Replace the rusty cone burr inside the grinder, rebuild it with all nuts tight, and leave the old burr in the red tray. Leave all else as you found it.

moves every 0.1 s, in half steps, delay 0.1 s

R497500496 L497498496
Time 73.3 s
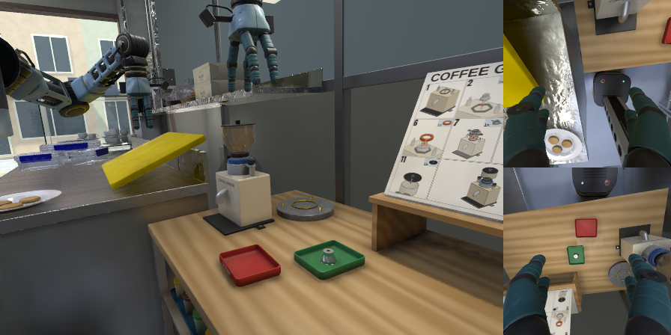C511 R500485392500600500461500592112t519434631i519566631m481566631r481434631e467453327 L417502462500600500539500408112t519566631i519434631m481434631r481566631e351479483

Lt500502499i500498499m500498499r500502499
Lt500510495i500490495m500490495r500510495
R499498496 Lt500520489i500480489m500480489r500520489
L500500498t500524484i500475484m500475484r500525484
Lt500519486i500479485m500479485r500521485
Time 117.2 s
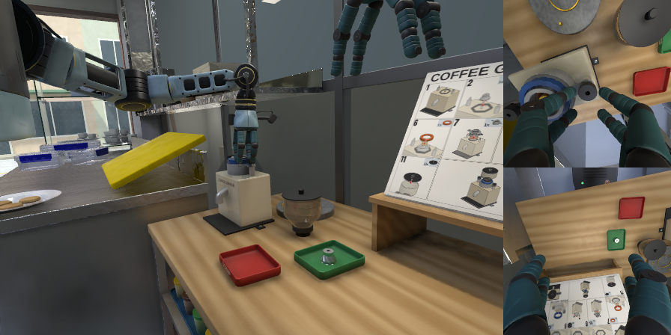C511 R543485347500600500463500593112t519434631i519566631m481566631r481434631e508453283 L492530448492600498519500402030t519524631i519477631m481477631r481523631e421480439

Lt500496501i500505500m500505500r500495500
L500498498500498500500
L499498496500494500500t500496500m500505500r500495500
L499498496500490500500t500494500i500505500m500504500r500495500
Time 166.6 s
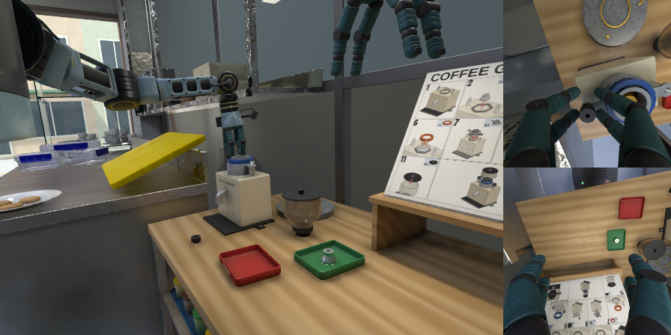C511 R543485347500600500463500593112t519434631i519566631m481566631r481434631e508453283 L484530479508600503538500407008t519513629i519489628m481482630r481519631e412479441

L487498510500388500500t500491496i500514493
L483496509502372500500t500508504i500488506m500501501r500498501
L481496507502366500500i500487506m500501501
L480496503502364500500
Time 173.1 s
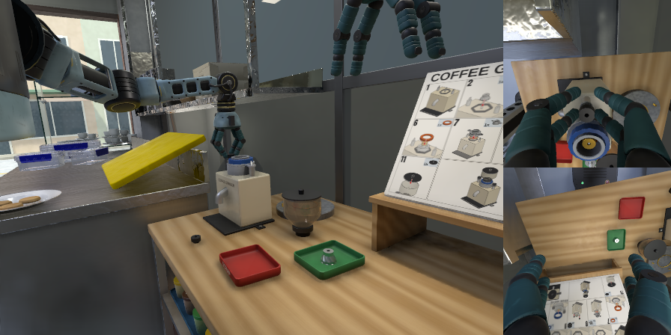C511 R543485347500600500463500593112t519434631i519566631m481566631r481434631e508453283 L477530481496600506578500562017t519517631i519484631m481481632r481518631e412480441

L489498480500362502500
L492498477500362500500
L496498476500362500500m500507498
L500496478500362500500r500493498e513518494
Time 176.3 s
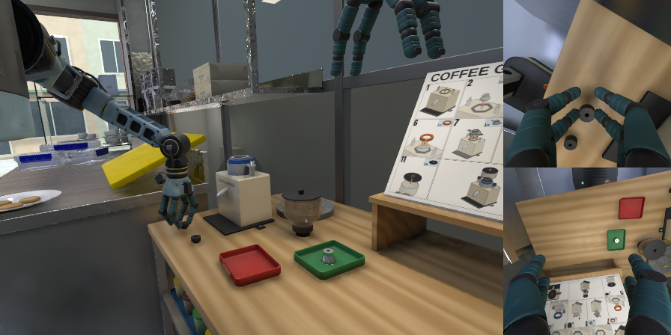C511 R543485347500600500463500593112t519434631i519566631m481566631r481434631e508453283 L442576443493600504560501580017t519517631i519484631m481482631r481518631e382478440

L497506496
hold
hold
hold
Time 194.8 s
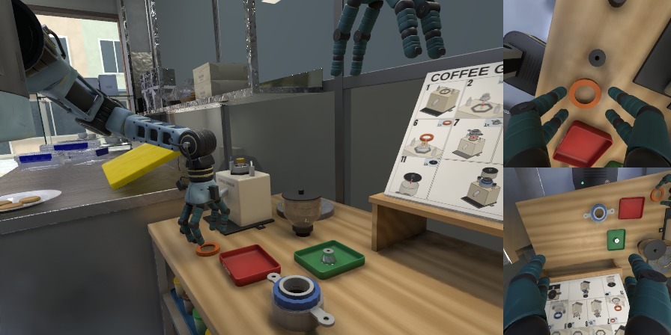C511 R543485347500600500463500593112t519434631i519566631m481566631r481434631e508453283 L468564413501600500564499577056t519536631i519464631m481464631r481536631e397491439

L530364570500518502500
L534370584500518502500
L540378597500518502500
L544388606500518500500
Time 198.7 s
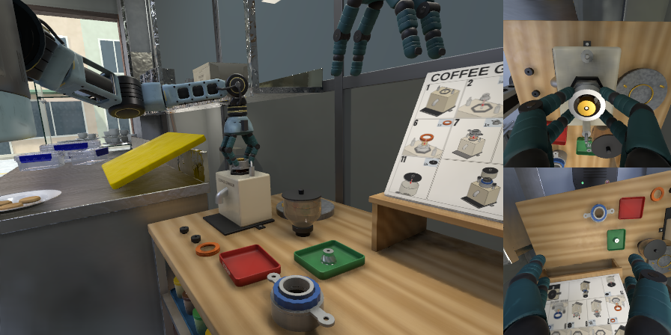C511 R543485347500600500463500593112t519434631i519566631m481566631r481434631e508453283 L489529463500600500586500551033t519524631i519475631m481475631r481525631e415482440

L500402490500488500500
L508414462500476500500
L519434430500466500500
L530478398500460500500
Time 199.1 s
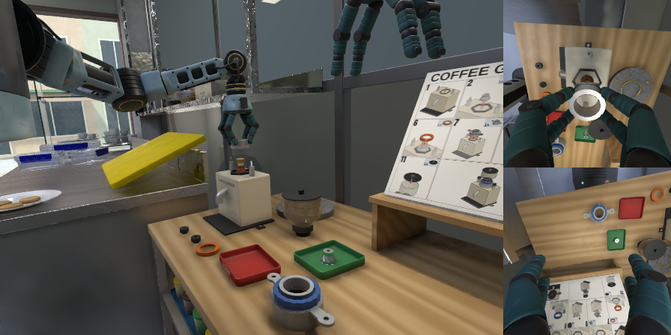C511 R543485347500600500463500593112t519434631i519566631m481566631r481434631e508453283 L490514458500600500579500561033t519524631i519475631m481475631r481525631e417479440

L537522378500460500500
L538562372500462500500
L535586379498462500500
L529606394498460500500
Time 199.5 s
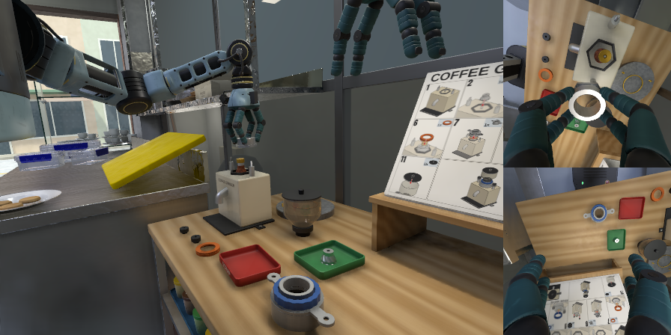C511 R544485347500600500463500593112t519434631i519566631m481566631r481434631e508453283 L497522438500600501562499578033t519524631i519475631m481475631r481525631e422484437

L523622409498460500500
L519634428498462498500
L513644443500466498500
L509648458500468498500
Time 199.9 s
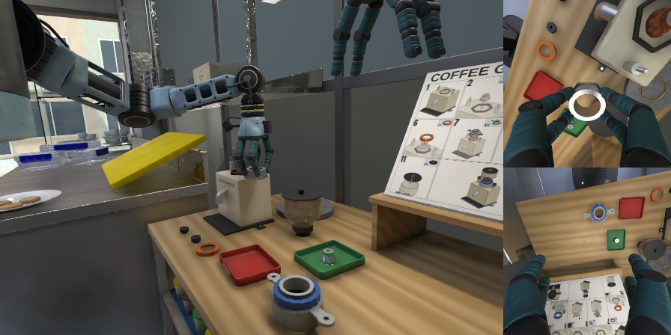C511 R543485347500600500463500593112t519434631i519566631m481566631r481434631e508453283 L501544425500600500543500590033t519524631i519475631m481475631r481525631e425494432

L505648469500470498500
L501634480500474498500
L498614488500480498500
L497584494502486500500
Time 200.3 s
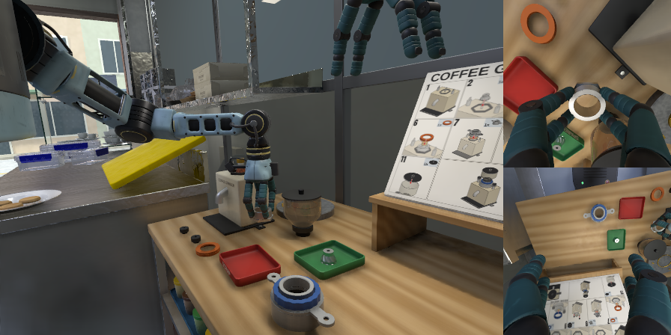C511 R544485347500600500463500593112t519434631i519566631m481566631r481434631e508453283 L502566421500600500529500596033t519524631i519475631m481475631r481525631e426502427

L497554496
L497528496
L498510498500500498500
hold
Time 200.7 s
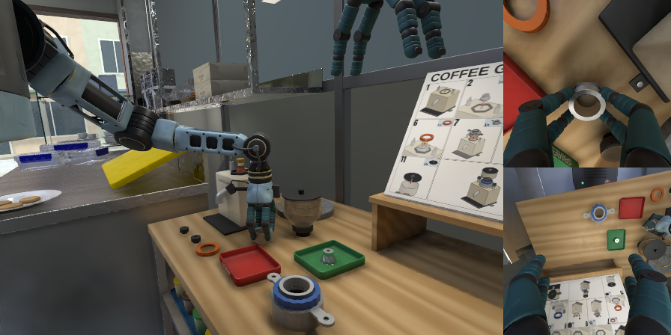C511 R544485347500600500463500593112t519434631i519566631m481566631r481434631e508453283 L502576421500600500525500597033t519524631i519475631m481475631r481525631e427505425

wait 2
Lt500492497i500513496m500513496r500487496
Lt500497499i500504499m500505499r500496499
Lt500501500i500499500m500499500r500501500
L498498498t500503500i500497500m500497500r500503500
Lt500505500i500495500m500495500r500505500
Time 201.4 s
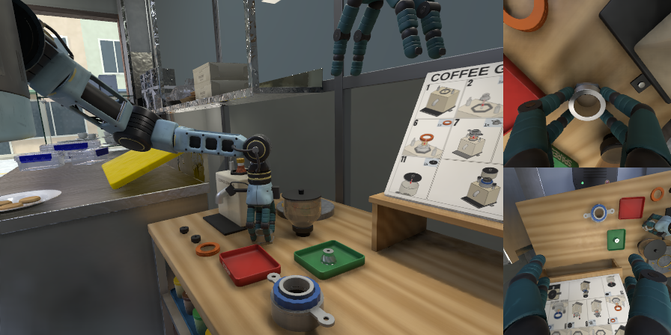C511 R543485347500600500463500593112t519434631i519566631m481566631r481434631e508453283 L502576421500600500525500597037t519526631i519473631m481473631r481527631e427505425

Lt500506500i500494500m500494500r500506500
hold
Lm500497500
L500496498i500499500m500499500r500501500
L499480496
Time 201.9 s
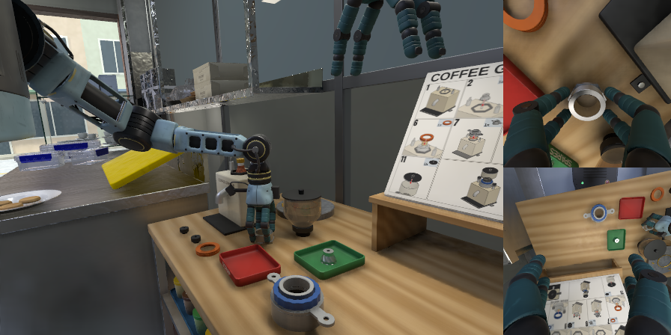C511 R543485347500600500463500593112t519434631i519566631m481566631r481434631e508453283 L502576421500600500525500597048t519532631i519468631m481468631r481532631e427505425

L499460496500502500500
L498444498500518500500
L494436499500538500500
L484426503502570502500
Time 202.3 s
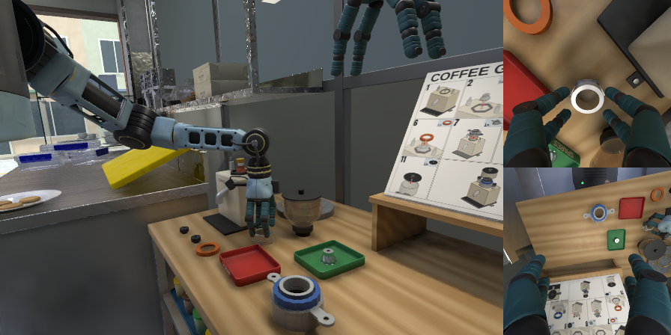C511 R543485347500600500463500593112t519434631i519566631m481566631r481434631e508453283 L502568421501600500534500594048t519532631i519468631m481468631r481532631e426502427

L471416507503598504500
L451410512501618504500
L432414517501626506500
L416426522499620506500
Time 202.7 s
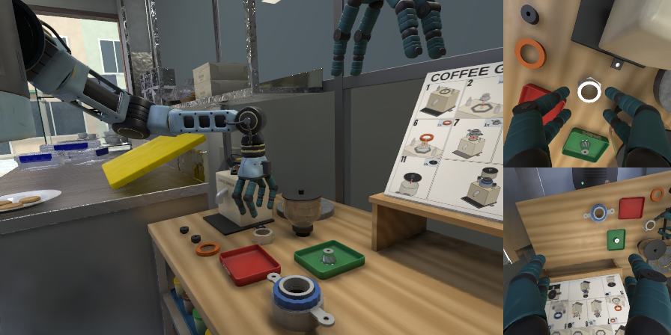C511 R544485347500600500463500593112t519434631i519566631m481566631r481434631e508453283 L495553423500600502584499555048t519532631i519468631m481468631r481532631e419494434

L411438525499612506500
L417452524499600506500
L425460525499594506500
L435460533499602506500
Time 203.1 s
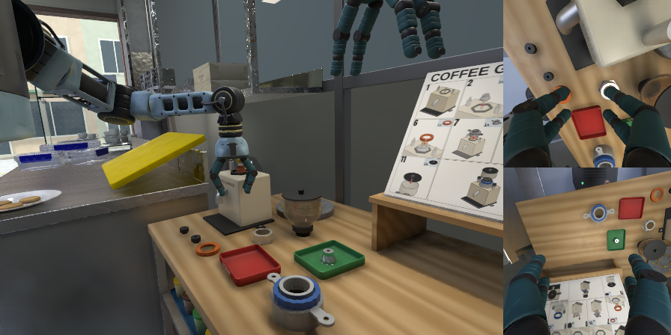C511 R543485347500600500463500593112t519434631i519566631m481566631r481434631e508453283 L482544427498600503600502501048t519532631i519468631m481468631r481532631e406486440

L442456542497616507500
L457452556497626507500
L472448565497628509500
L495446578497630509500
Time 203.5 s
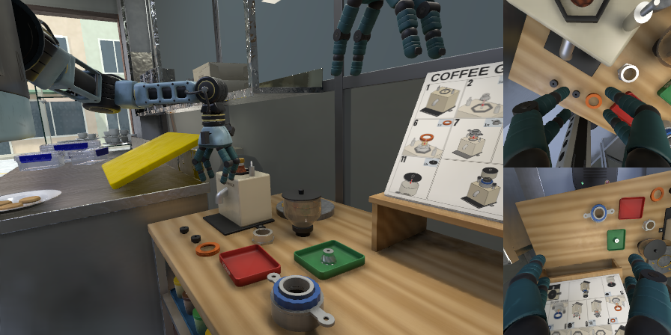C511 R543485347500600500463500593112t519434631i519566631m481566631r481434631e508453283 L472537435497600503577504436048t519532631i519468631m481468631r481532631e397478443

L517446588497630509500
L541444599495626509500
L556446606497622507500
L559456600497620507500
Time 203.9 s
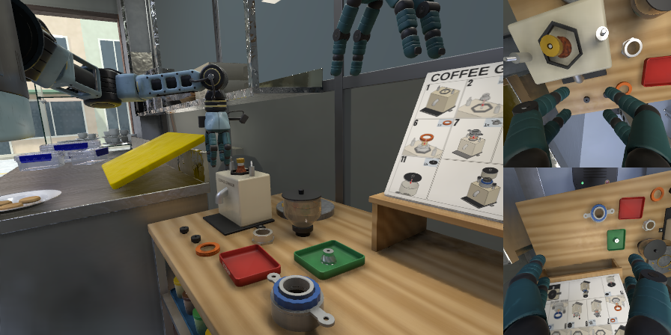C511 R543485347500600500463500593112t519434631i519566631m481566631r481434631e508453283 L476527451495600504510504401048t519532631i519468631m481468631r481532631e404478443

L554472582497614507500
L535488553499594506500
L518500525501568504500
L505504507502538502500
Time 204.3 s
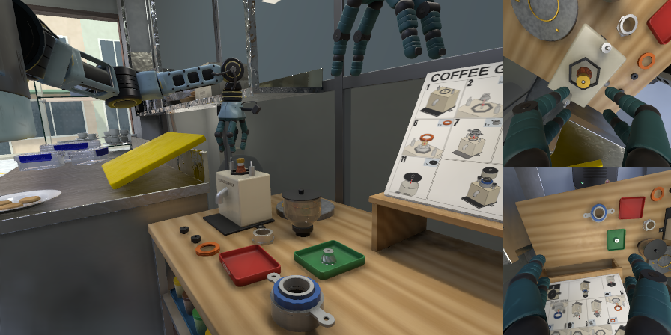C511 R544485347500600500463500593112t519434631i519566631m481566631r481434631e508453283 L484523465493600504449500414048t519532631i519468631m481468631r481532631e415477441

hold
L500500498
hold
hold
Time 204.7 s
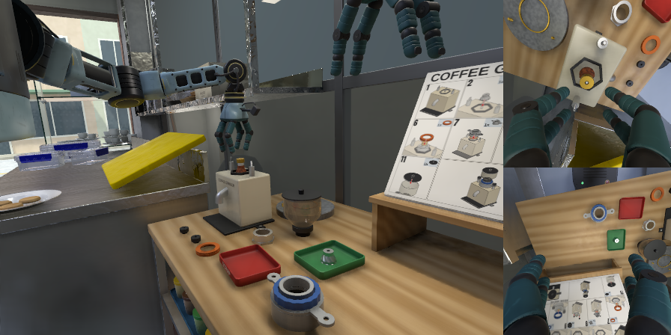C511 R543485347500600500463500593112t519434631i519566631m481566631r481434631e508453283 L485524466493600505439500421048t519532631i519468631m481468631r481532631e415477441

L499514496t500495500i500505500m500505500r500495500
L499530496
L500540498500502500500m500505500
L500538498t500499500i500501500m500501500r500499500
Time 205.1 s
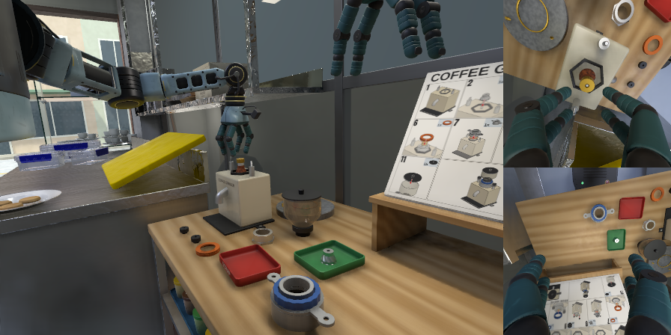C511 R543485347500600500463500593112t519434631i519566631m481566631r481434631e508453283 L485529466493600505439500421039t519528631i519472631m481472631r481528631e415478441

L498526498t500497500i500506499m500506499r500494499
Li500503500m500503500r500497500
Lt500496500i500507499m500508499r500493499
Lt499500500i500500501m500500501r500500501
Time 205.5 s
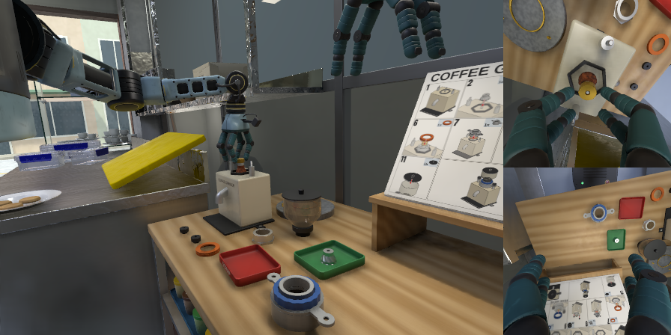C511 R543485347500600500463500593112t519434631i519566631m481566631r481434631e508453283 L485532466493600505439500421031t519524631i519477630m481477631r481523630e415480441

Lt500500501m500499500
hold
Li500499500r500501500
Lt500488500i500512500m500512500r500488500
L500498498500498500500t500496499i500506499m500505499r500494499
L499498496500496500500t500489496i500517494m500516495r500483494
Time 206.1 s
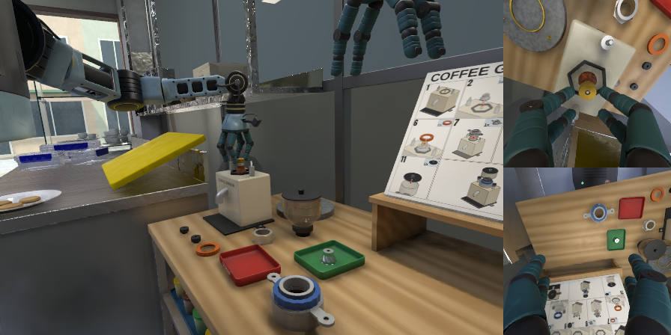C511 R543485347500600500463500593112t519434631i519566631m481566631r481434631e508453283 L485532466493600505439500421021t519519632i519481631m481481631r481519631e415480441

L499498496500492500500t500499499i500506500m500505500r500494500
L497498494500486500500t500501500i500499500m500502501
L497496494502478500500i500498501m500500503
L495498493502462500500t500495499i500507498m500504499r500496499
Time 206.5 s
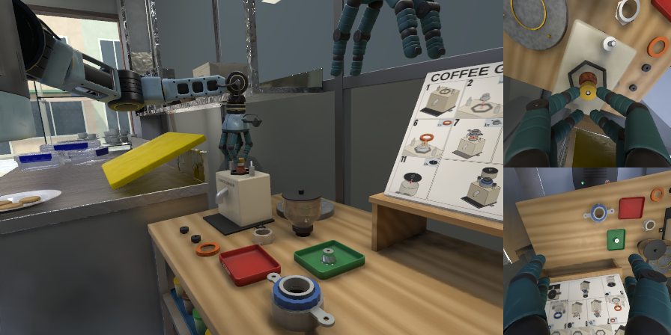C511 R543485347500600500463500593112t519434631i519566631m481566631r481434631e508453283 L485532465493600505445500417022t519520631i519482631m481486631r481513631e415480441

L494498489500444500500t500487495i500521491m500517492r500483491
L493498485500420498500t500479491i500531484m500527484r500473484
L495498481500394498500t500479490i500532482m500524484r500476484
L498498478500376498500t500479491i500532482m500522487
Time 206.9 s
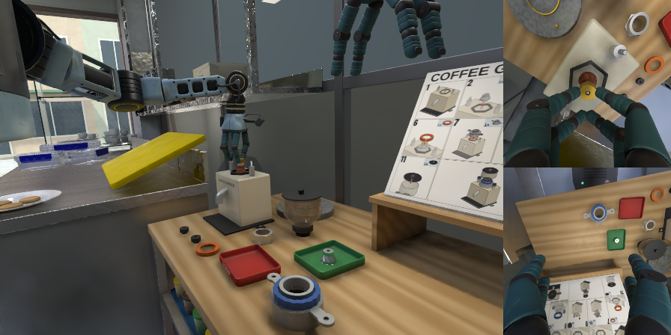C511 R543485347500600500463500593112t519434631i519566631m481566631r481434631e508453283 L484532464492600502477500403017t519518630i519484631m481494627r481505627e415480441

L502498477500368500500m500521487r500479487
L507496479500366500500
L511496480500366500500
L513498482500366498500
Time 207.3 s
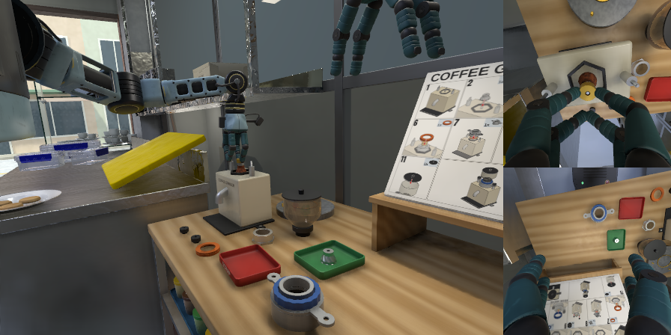C511 R543485347500600500463500593112t519434631i519566631m481566631r481434631e508453283 L485532460493600495562501421017t519517630i519484631m481494627r481505627e415482440

L516498485500366498500
L518496489500364498500
L519496493500364500500
L520496499500366500500
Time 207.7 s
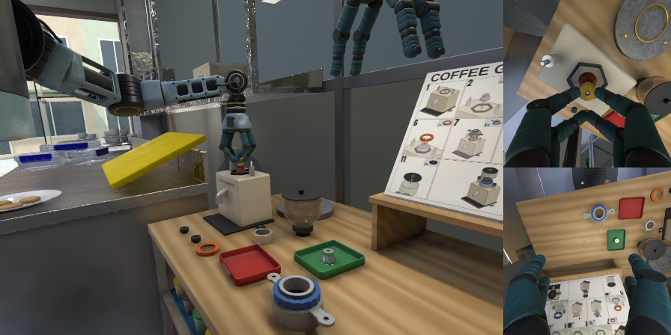C511 R543485347500600500463500593112t519434631i519566631m481566631r481434631e508453283 L488532458499600492600500492017t519517630i519484631m481494627r481505627e415483440

L521498503500366498500
L519498505500366498500
L516498510500366498500
L514496512500366500500
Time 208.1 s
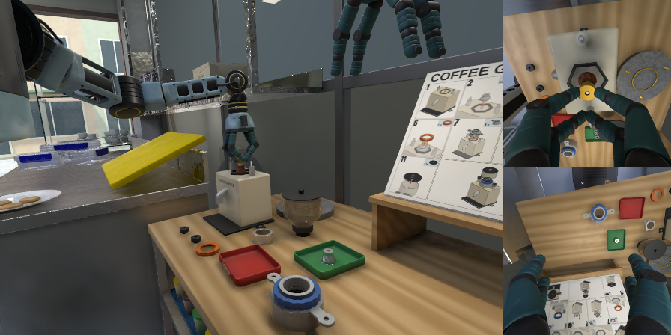C511 R543484347500600500463500593112t519434631i519566631m481566631r481434631e508453283 L491532459505600493581500559017t519517630i519484631m481494627r481505627e416484439

L511496514502366500500
L507498517502366500500
L503496518502366500500
L499496518502366498500
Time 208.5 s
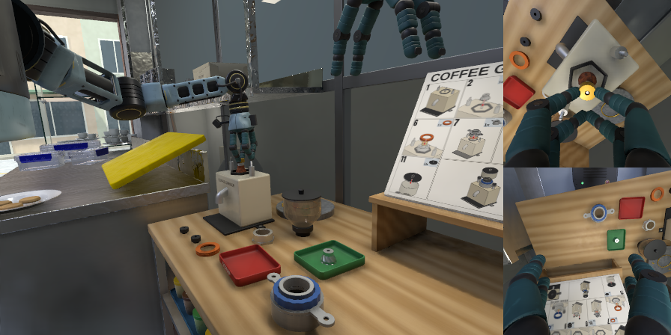C511 R543485347500600500463500593112t519434631i519566631m481566631r481434631e508453283 L493532462508600499512500599017t519517630i519484631m481494627r481505627e416485439

L495498519502364500500
L490498516502364500500
L486498514500364500500
L487498510500390500500
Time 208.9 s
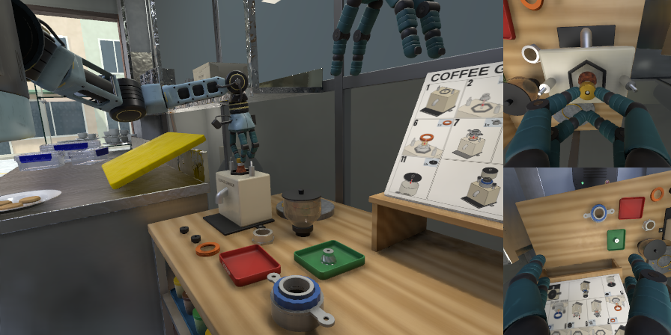C511 R543485347500600500463500593112t519434631i519566631m481566631r481434631e508453283 L492532466506600506428500570017t519517630i519484631m481494627r481505627e416486438

L491496506500434500500
hold
hold
hold
